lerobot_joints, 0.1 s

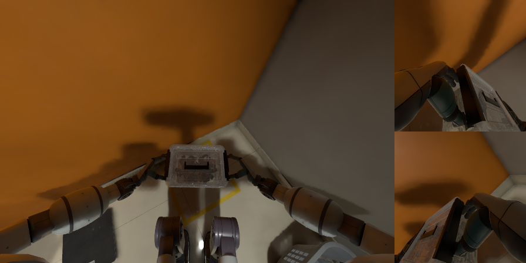R joints 35 55 -54 95 22 30 93, 458 -160 311, 2 98 -22, 100 -3 -8, 91, tips 16 1 153, 27 115 154, 6 109 155. L joints 39 56 -59 95 27 31 90, 454 165 310, 1 -98 -22, -100 -2 9, 93, tips 11 -1 152, 28 -117 154, 6 -110 154. Torso joints 169. Base. Head 0 62. Camera 281 0 1084, 47 0 -88, 0 -100 0
{"right_j1.pos": 35.2, "right_j2.pos": 54.6, "right_j3.pos": -54.1, "right_j4.pos": 94.8, "right_j5.pos": 21.8, "right_j6.pos": 29.9, "right_j7.pos": 93.0, "right_grip.pos": 76, "right_thumb_x.pos": 16.3, "right_thumb_y.pos": 1.2, "right_thumb_z.pos": 153.4, "right_index_x.pos": 26.9, "right_index_y.pos": 115.0, "right_index_z.pos": 154.3, "right_middle_x.pos": 5.9, "right_middle_y.pos": 109.4, "right_middle_z.pos": 154.7, "left_j1.pos": 38.5, "left_j2.pos": 56.4, "left_j3.pos": -59.3, "left_j4.pos": 94.6, "left_j5.pos": 26.7, "left_j6.pos": 31.4, "left_j7.pos": 89.7, "left_grip.pos": 78, "left_thumb_x.pos": 11.0, "left_thumb_y.pos": -0.6, "left_thumb_z.pos": 152.2, "left_index_x.pos": 27.9, "left_index_y.pos": -117.5, "left_index_z.pos": 153.7, "left_middle_x.pos": 5.8, "left_middle_y.pos": -109.8, "left_middle_z.pos": 154.2, "t1.pos": 169.2, "forward.pos": 0.0, "left.pos": 0.0, "turn_left.pos": 0.0, "pan.pos": 0.0, "tilt.pos": 62.1}

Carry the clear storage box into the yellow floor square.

{"right_j1.pos": 34.7, "right_j2.pos": 54.8, "right_j3.pos": -52.7, "right_j4.pos": 96.6, "right_j5.pos": 22.1, "right_j6.pos": 29.3, "right_j7.pos": 91.5, "right_grip.pos": 64, "right_thumb_x.pos": 21.3, "right_thumb_y.pos": 6.7, "right_thumb_z.pos": 154.5, "right_index_x.pos": 29.4, "right_index_y.pos": 109.5, "right_index_z.pos": 155.1, "right_middle_x.pos": 5.8, "right_middle_y.pos": 110.1, "right_middle_z.pos": 154.7, "left_j1.pos": 38.1, "left_j2.pos": 56.6, "left_j3.pos": -57.9, "left_j4.pos": 96.6, "left_j5.pos": 26.8, "left_j6.pos": 30.7, "left_j7.pos": 89.1, "left_grip.pos": 65, "left_thumb_x.pos": 21.0, "left_thumb_y.pos": -6.8, "left_thumb_z.pos": 153.9, "left_index_x.pos": 29.9, "left_index_y.pos": -112.1, "left_index_z.pos": 154.7, "left_middle_x.pos": 5.8, "left_middle_y.pos": -110.4, "left_middle_z.pos": 154.2, "t1.pos": 146.3, "forward.pos": 0.0, "left.pos": 0.0, "turn_left.pos": 0.0, "pan.pos": 0.0, "tilt.pos": 62.0}
